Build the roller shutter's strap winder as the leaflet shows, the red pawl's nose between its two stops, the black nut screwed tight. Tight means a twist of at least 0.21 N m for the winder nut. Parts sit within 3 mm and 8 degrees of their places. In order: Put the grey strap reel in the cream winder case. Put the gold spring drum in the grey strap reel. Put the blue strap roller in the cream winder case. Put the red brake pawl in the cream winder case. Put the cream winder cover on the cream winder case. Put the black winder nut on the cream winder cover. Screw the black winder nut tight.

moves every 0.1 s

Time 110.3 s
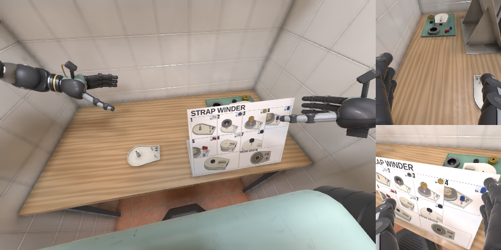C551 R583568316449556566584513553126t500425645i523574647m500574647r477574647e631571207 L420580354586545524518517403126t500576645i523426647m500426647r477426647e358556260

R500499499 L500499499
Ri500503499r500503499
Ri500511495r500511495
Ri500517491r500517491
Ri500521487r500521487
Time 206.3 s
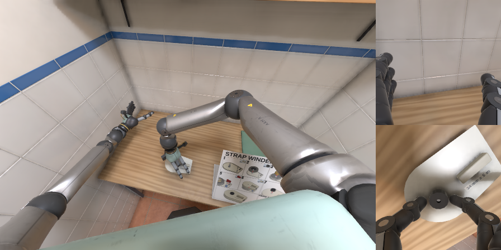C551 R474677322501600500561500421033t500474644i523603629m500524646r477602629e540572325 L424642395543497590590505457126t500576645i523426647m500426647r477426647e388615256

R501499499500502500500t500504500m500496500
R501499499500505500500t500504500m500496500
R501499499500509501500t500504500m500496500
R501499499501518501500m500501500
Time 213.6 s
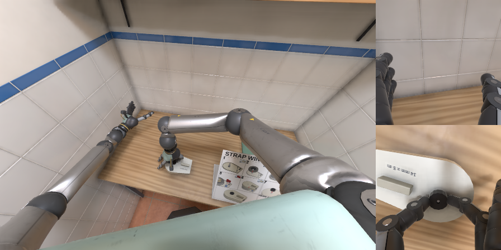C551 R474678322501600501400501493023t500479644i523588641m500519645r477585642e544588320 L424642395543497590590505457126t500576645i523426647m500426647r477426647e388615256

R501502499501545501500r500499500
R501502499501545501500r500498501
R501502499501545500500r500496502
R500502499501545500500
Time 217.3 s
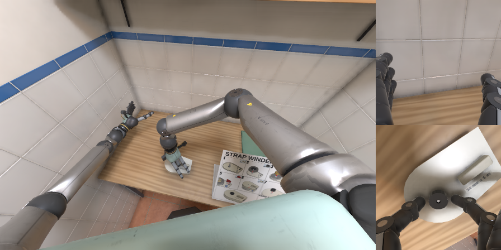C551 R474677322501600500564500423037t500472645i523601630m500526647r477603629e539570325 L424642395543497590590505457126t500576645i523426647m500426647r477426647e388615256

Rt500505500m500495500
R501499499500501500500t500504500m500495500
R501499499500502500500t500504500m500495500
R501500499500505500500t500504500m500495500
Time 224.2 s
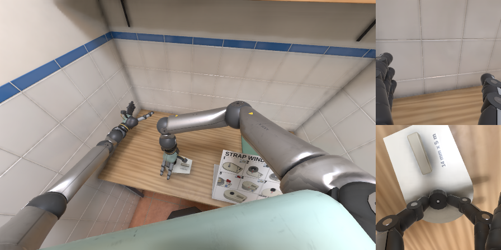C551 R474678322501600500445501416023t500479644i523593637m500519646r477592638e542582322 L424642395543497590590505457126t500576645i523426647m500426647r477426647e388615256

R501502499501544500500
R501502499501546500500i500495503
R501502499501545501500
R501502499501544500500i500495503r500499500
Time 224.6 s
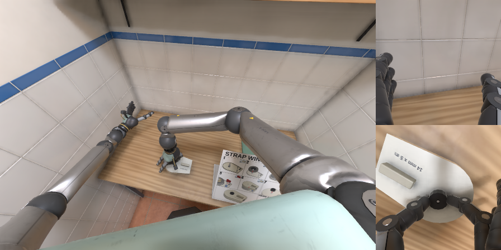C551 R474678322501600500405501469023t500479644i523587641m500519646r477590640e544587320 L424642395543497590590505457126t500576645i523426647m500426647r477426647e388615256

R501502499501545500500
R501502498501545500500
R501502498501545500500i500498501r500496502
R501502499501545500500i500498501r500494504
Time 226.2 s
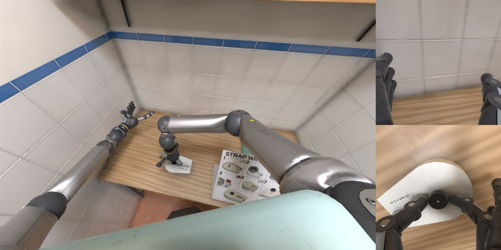C551 R474677322501600500414501552033t500474645i523584642m500524646r477585642e544589319 L424642395543497590590505457126t500576645i523426647m500426647r477426647e388615256

R501499499499456500500t500496500i500515489m500504500r500513491
R501499499499455500500t500499500i500509493m500501500r500511492
R502499499499454500500i500508494r500507494
R501499500499455500500r500504496
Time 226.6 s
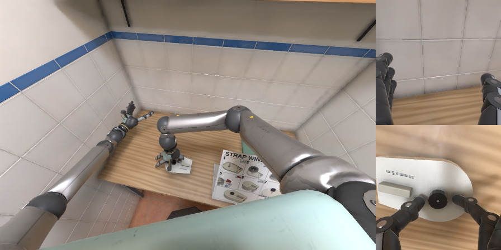C551 R474677321501600500401501486041t500470645i523599632m500528646r477600631e543585321 L424642395543497590590505457126t500576645i523426647m500426647r477426647e388615256

R502499500499456500500i500503497r500502498
R501499499499455500500
R501499499499456500500i500503497r500501499
R501500499499456500500
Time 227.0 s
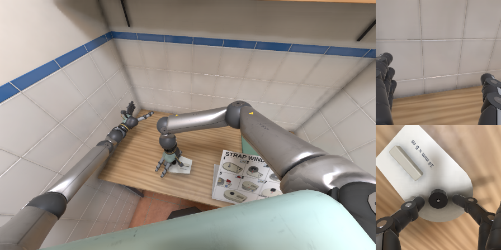C551 R474677322501600500432501426041t500470645i523599632m500528646r477602629e542581322 L424642395543497590590505457126t500576645i523426647m500426647r477426647e388615256

R502499499499456500500i500504496
R501499499499456500500i500504496
R501499500499455500500
R501499499499456500500
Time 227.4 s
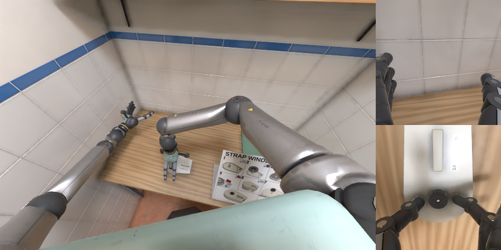C551 R474677322501600500493500400041t500470645i523600632m500528646r477602629e541576324 L424642395543497590590505457126t500576645i523426647m500426647r477426647e388615256

R501499500500455500500
R501499499499456500500
R501499499499458500500
R502499499499472500500
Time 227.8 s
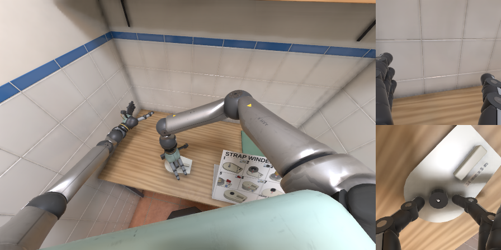C551 R474677322501600500556500417041t500470645i523600632m500528646r477602629e539571325 L424642395543497590590505457126t500576645i523426647m500426647r477426647e388615256

hold
R501499499500498500500
hold
hold
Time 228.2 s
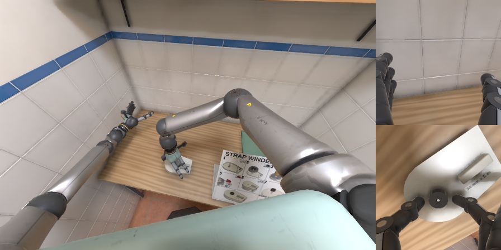C551 R474677321501600500564499423041t500470645i523600632m500528646r477602629e539570325 L424642395543497590590505457126t500576645i523426647m500426647r477426647e388615256

Rt500501500i500503497m500499500
R502500500500501501500t500504500m500496500
Rt500505500m500495500
R502499500500502500500
R501499499t500504500m500496500
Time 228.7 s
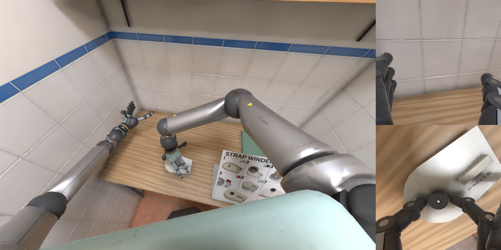C551 R474677322500600500562500422033t500474645i523599632m500524646r477602629e539570325 L424642395543497590590505457126t500576645i523426647m500426647r477426647e388615256

R500499499501502500500t500504500m500496500
R501499499501503500500t500504500m500496500
R501499499500507500500t500504500m500499500
R501500499500512500500t500504500m500501500
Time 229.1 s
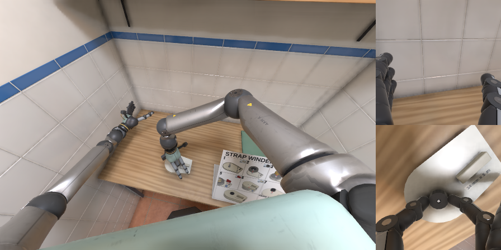C551 R474677322501600500558500418026t500478645i523599632m500522647r477602629e539571325 L424642395543497590590505457126t500576645i523426647m500426647r477426647e388615256

R501500499501524500500t500504500
R501501499501537500500t500503499i500503497m500493498r500499501
R502502499501544501500t500507497i500500499m500485495r500497503
R502503499501545501500t500511495i500497503m500479492r500495504
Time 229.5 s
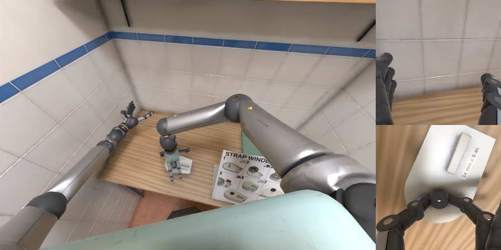C551 R474677322501600500512500401024t500479645i523598633m500521646r477601630e541576324 L424642395543497590590505457126t500576645i523426647m500426647r477426647e388615256

R501502499501545500500i500495504m500481493r500494505
R501502499501545500500t500511496i500495504r500494505
R501502499501544500500i500495503r500494505
R501502499501544500500i500496503m500482494r500493505
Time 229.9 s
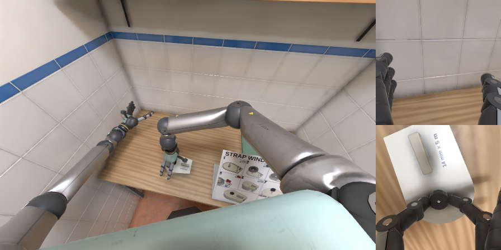C551 R474678322501600500446501416023t500480644i523592638m500520645r477595635e543582322 L424642395543497590590505457126t500576645i523426647m500426647r477426647e388615256

R501502499501546500500r500493504
R501502499501545500500r500493504
R501502499501545500500r500493504
R501502499501545500500r500493504
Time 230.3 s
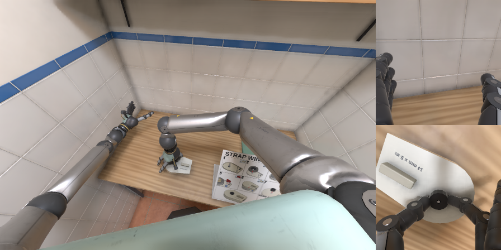C551 R474678322501600500405501469023t500479644i523589640m500520645r477586641e543587320 L424642395543497590590505457126t500576645i523426647m500426647r477426647e388615256

R501502499501545501500i500499500r500493504
R501502499501546500500r500493503
R501502499501545500500
R501502499501544500500i500496502
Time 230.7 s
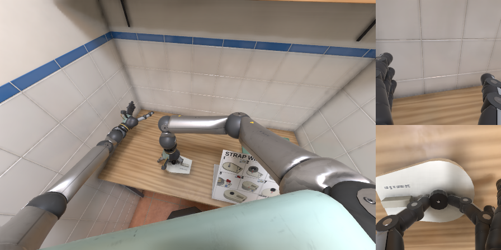C551 R474678322501600500407501537023t500479644i523588640m500520645r477578645e544592318 L424642395543497590590505457126t500576645i523426647m500426647r477426647e388615256

R501502499501544500500i500494503
R501502499501545500500
R501503499501545500500t500510497i500496502m500484495
R502503499501532500500t500505499i500501500m500493499
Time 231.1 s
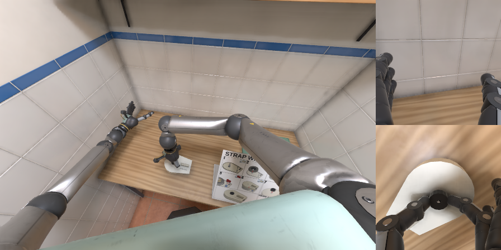C551 R474678322501600499451501587023t500479644i523582643m500520645r477577645e544593318 L424642395543497590590505457126t500576645i523426647m500426647r477426647e388615256

Rt500499500i500503499m500500501
R502503499500499500500m500501500
R501501499500494500500t500501500i500501499m500499500
R502499499500482500500t500501500
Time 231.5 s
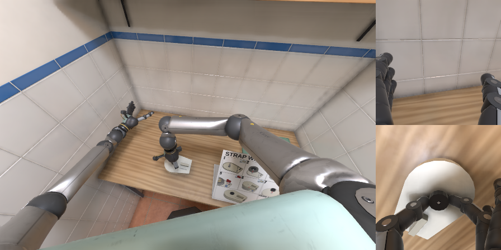C551 R474678322501600500457501590026t500478644i523585642m500521646r477577645e544593317 L424642395543497590590505457126t500576645i523426647m500426647r477426647e388615256

R501496499499466500500t500499500i500501499m500501500r500502499
R501496499499457500500t500495500m500504500
R501497499499455500500t500492500i500509495m500506499r500511494
R502498500499455500500t500492500i500512492m500507500r500514493
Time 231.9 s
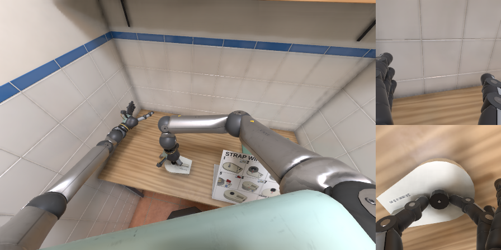C551 R474677322501600500414501551033t500475644i523588640m500525646r477580643e544589319 L424642395543497590590505457126t500576645i523426647m500426647r477426647e388615256

R501498500499456500500t500495500i500512492m500504500r500517490
R501499499499455500500i500508493m500501501
R501499499499455500500t500500501i500508493r500510492
R501499499499456500500i500507494r500507494
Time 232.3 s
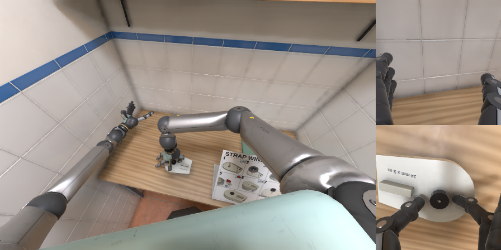C551 R474677322501600500401501486041t500470645i523597634m500529647r477597634e543585321 L424642395543497590590505457126t500576645i523426647m500426647r477426647e388615256

R501499500500456500500i500507494
R501499499499456500500i500504496r500503498
R501499499499456500500i500501499
R501499499499455500500
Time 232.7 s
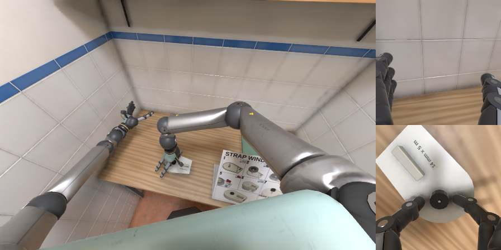C551 R474677322501600500432501427040t500470645i523602629m500528647r477603629e543581322 L424642395543497590590505457126t500576645i523426647m500426647r477426647e388615256

R501499499499456500500
R501499499499456500500
R502499500499456500500
R502499500499455500500
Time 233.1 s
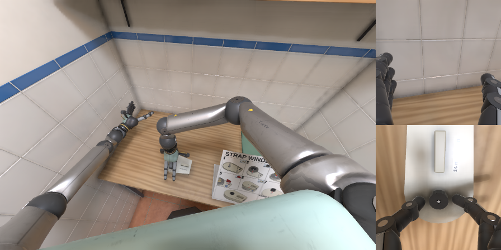C551 R474677322501600500493500400040t500470645i523602629m500528647r477603629e541577323 L424642395543497590590505457126t500576645i523426647m500426647r477426647e388615256

R501499499499456500500
R501500499499456500500
R501499500500458500500
R501499499500472500500
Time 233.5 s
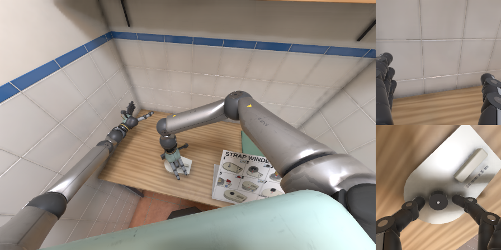C551 R474677322501600500556500417040t500470645i523602629m500528647r477603629e539572324 L424642395543497590590505457126t500576645i523426647m500426647r477426647e388615256

hold
hold
hold
Rt500504500m500497500
Rt500506500m500495500
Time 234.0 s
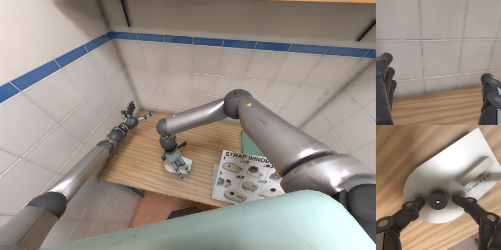C551 R474677322501600500563500423039t500471645i523602629m500528647r477603629e539571324 L424642395543497590590505457126t500576645i523426647m500426647r477426647e388615256

R500499499500501501500m500495500
R500499499500502501500t500506500m500495500
R501499499500502500500t500506500m500495500
R502500499500502500500t500506500m500495500
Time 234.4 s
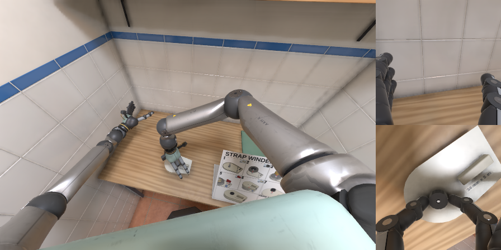C551 R474677322500600500562500421027t500477645i523602629m500522647r477603629e539571324 L424642395543497590590505457126t500576645i523426647m500426647r477426647e388615256

R501500499500504500500t500501500m500495500
R501500499500509500500t500504498m500495498
R501501499501518500500t500509497i500497503m500488496r500497502
R501502499501532500500t500514495i500494505m500482493r500494505
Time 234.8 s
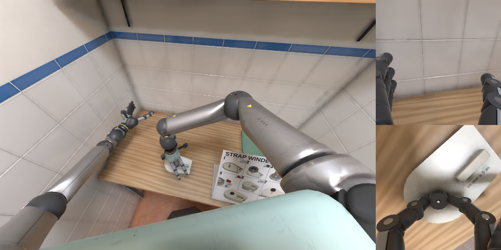C551 R474678322501600501549500413024t500479645i523602630m500520647r477602630e540573324 L424642395543497590590505457126t500576645i523426647m500426647r477426647e388615256

R501501499501542501500t500514495i500494505m500481493r500494505
R501501499501545501500t500514495i500494505r500494505
R501502499501545500500i500494505m500481493r500494505
R501502499501545500500i500494505r500493505
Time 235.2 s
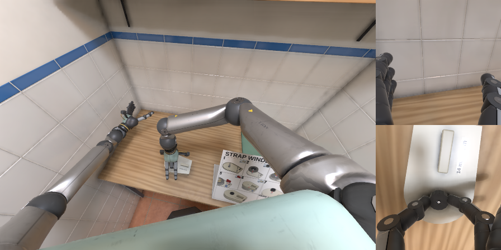C551 R474678322501600501486501401022t500480645i523595636m500520646r477595636e541579323 L424642395543497590590505457126t500576645i523426647m500426647r477426647e388615256

R501502499501545501500i500494504r500493505
R501502499501545501500
R501502499501546500500r500496502
R501502499502546500500
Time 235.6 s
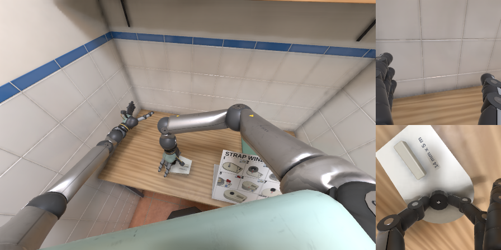C551 R474678322501600500426501432022t500480645i523586642m500520646r477588641e543585321 L424642395543497590590505457126t500576645i523426647m500426647r477426647e388615256

R501502499502545500500
R501502499501545500500r500496502
R501502499501545500500r500495503
R502502499501545500500
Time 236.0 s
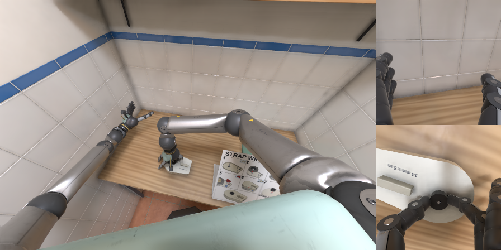C551 R474678322501600501400501494022t500480645i523585643m500519646r477584643e543589319 L424642395543497590590505457126t500576645i523426647m500426647r477426647e388615256

R502502499501546501500
R502502499501545500500
R502502499501545500500
R502502499502545500500
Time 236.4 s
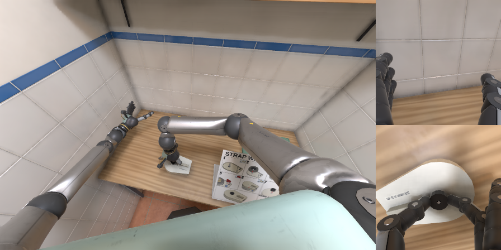C551 R474678322501600500419501559022t500480645i523585643m500520646r477581644e544592318 L424642395543497590590505457126t500576645i523426647m500426647r477426647e388615256

R502502499501546500500
R502502499501539500500t500509497i500503498m500487496
R502502499501521500500t500502499i500501500m500497499
Rt500499500m500500501
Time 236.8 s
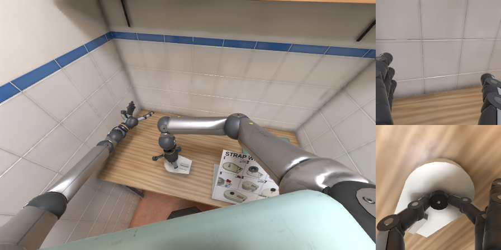C551 R474678322502600501460500592023t500480645i523585643m500520646r477581644e543592318 L424642395543497590590505457126t500576645i523426647m500426647r477426647e388615256

R502502500500497500500m500501500
R502500500499489500500m500499500
R502498499499474500500t500499500i500499501m500500499
R501496499499460500500t500496500i500501499m500503500r500503499
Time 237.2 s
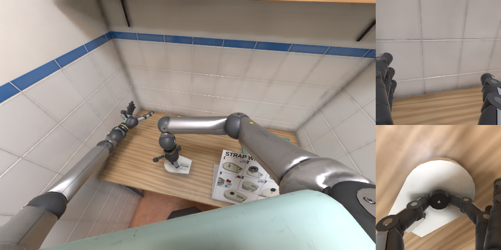C551 R474678322502600500443501582026t500478645i523585642m500522647r477581644e544591318 L424642395543497590590505457126t500576645i523426647m500426647r477426647e388615256

R501496499499456500500t500491500i500507495m500507500r500510494
R501497499499455499500t500490500i500511493m500507500r500514491
R501499499499456499500t500495500i500511493m500504500r500511492
R500499500499455500500i500514490m500501500r500509493
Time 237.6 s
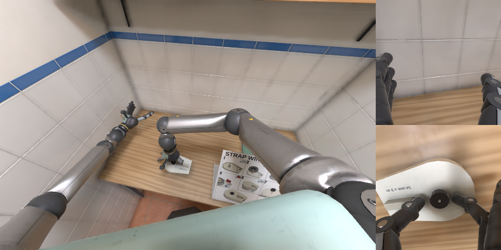C551 R474677322502600501404501529042t500470645i523591639m500529647r477592638e543587320 L424642395543497590590505457126t500576645i523426647m500426647r477426647e388615256

R502499499499455500500i500508493r500505496
R502499499499455500500i500508493m500499500r500504497
R501499499499456500500i500504497
R501499499499455500500i500507494r500504497
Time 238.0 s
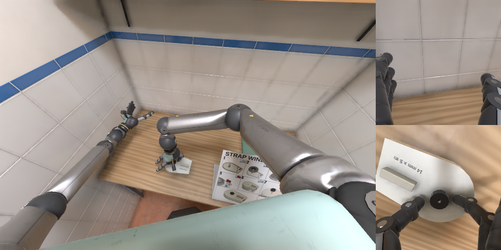C551 R474677322501600501408501462041t500470645i523599633m500528647r477596635e543583321 L424642395543497590590505457126t500576645i523426647m500426647r477426647e388615256

R501499500499455500500i500504496r500504496
R501499500499455499500r500504496
R501499499499456499500
R501499499499456500500r500502498
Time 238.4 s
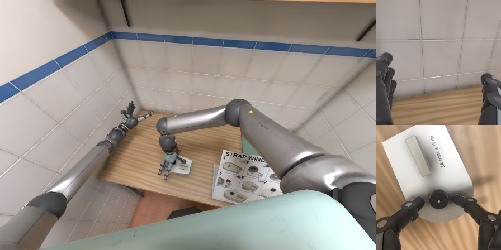C551 R474677322501600501453501412041t500470645i523602629m500528647r477597634e541579323 L424642395543497590590505457126t500576645i523426647m500426647r477426647e388615256

R502499499499456500500
R502500499499456500500
R501499500499456500500r500504497
R501499500499455500500
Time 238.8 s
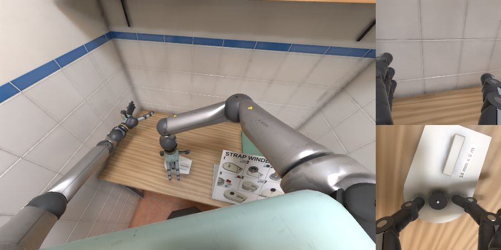C551 R474677322500600501518501402041t500470645i523602629m500528647r477596635e540574324 L424642395543497590590505457126t500576645i523426647m500426647r477426647e388615256

R501499499499455500500r500505496
R501499499499465499500r500504496
R501499499500482500500r500504496
hold
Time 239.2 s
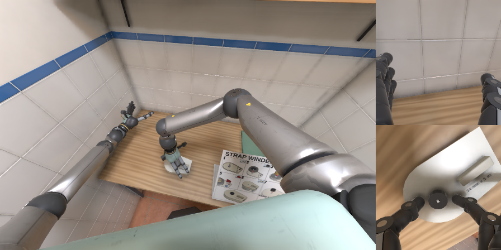C551 R474677322501600500563500422041t500470645i523602629m500528647r477599632e539570325 L424642395543497590590505457126t500576645i523426647m500426647r477426647e388615256

R502499500500500500500r500503498
hold
Rr500504496
Rt500503500m500497500r500502498
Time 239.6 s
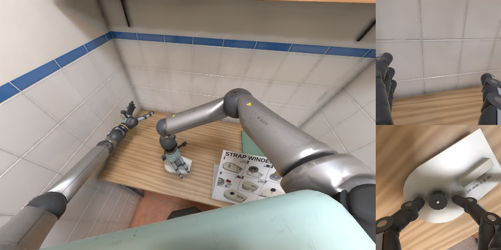C551 R474677322501600500563500423041t500470645i523602629m500528647r477601630e539570325 L424642395543497590590505457126t500576645i523426647m500426647r477426647e388615256

R500499499500501500500t500505500m500495500
Rt500505500m500495500
R500500499500501500500t500505500m500495500
R501500499500502500500t500505500m500495500
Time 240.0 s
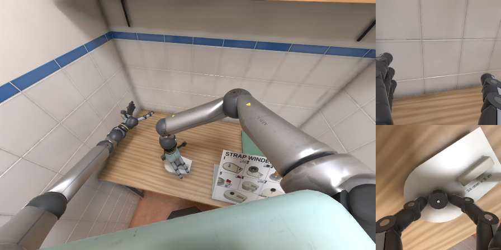C551 R474677322501600500562500422031t500474645i523602629m500523647r477602629e538570325 L424642395543497590590505457126t500576645i523426647m500426647r477426647e388615256

R501499499500502500500t500505500m500495500
R501499499500505501500t500505500m500499500
R501500499501509501500t500502499m500496498
R501502499501518500500t500508497i500497503m500485495r500496503
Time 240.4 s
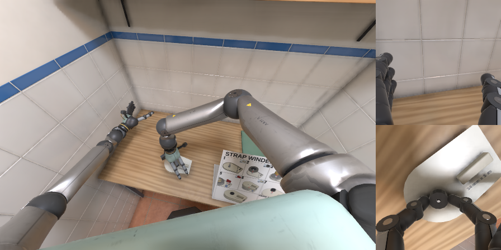C551 R474677322500600500556500417026t500478645i523602629m500521647r477602629e539571324 L424642395543497590590505457126t500576645i523426647m500426647r477426647e388615256

R502503499500532500500t500514494i500494505m500476490r500494505
R501504499501541500500t500516494i500494505m500475490r500494505
R501504499501544500500t500516494i500494505r500494505
R501504499501545501500i500494505r500494505
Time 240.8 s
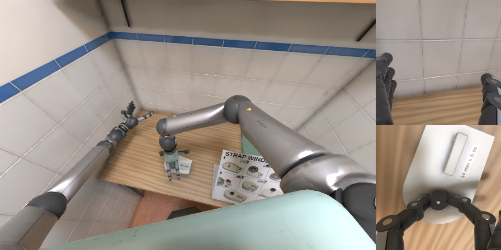C551 R474678322501600500503500400022t500479644i523597634m500519645r477596634e540577323 L424642395543497590590505457126t500576645i523426647m500426647r477426647e388615256

R501504499501545501500i500493505m500476490r500493505
R501503499501544500500i500493505r500493504
R501503499501546500500i500493504r500493504
R501504499501546500500i500493504r500493504
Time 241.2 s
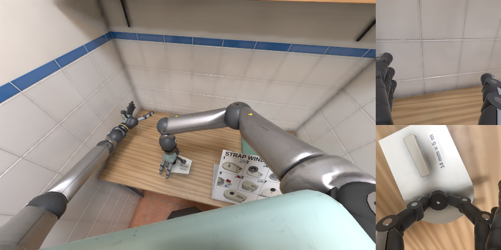C551 R473678322501600501439501421022t500479644i523589640m500519645r477588640e542583322 L424642395543497590590505457126t500576645i523426647m500426647r477426647e388615256

R501504499501544500500i500494503r500493504
R501503499501545500500i500494503r500493503
R501504499501546500500
R501504499501546501500i500495502r500496502
